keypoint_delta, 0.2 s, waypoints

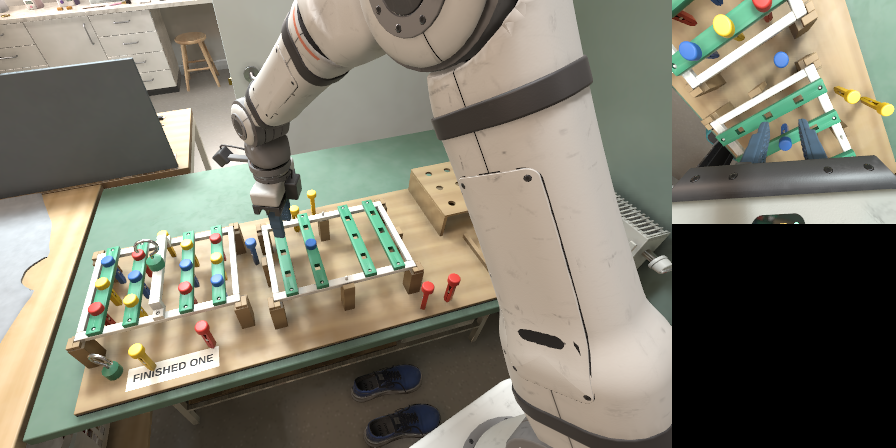R -121 475 485, 0 100 1, 16 -1 99, 36. Base. Camera 632, -2 70 71, 100 3 0

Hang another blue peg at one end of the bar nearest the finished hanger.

R449512512519500499479500499 B501500500
